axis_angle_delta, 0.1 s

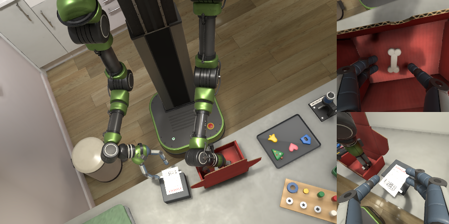R 527 -181 994, 65 50 -57, 61 -79 0, 56, tips 0 -37 145, 12 36 146, -12 36 146. L 564 56 854, 0 1 -100, 20 98 1, 64, tips 0 41 146, 12 -41 146, -12 -40 147. Base. Camera 905 1 2394, -41 -5 -91, 28 94 -17

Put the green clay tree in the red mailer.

right position: 0.0 0.0 0.0; gripper: 5.6; thumb: 0.0 0.0 0.0; index: 0.0 0.1 0.0; middle: 0.0 0.1 0.0
left position: 0.0 0.7 4.3; rotation: -0.33 -0.22 -0.92 1.1; gripper: 6.5; thumb: 0.0 0.0 0.0; index: 0.0 0.0 0.0; middle: 0.0 0.0 0.0
base: 0.0 0.0 0.0
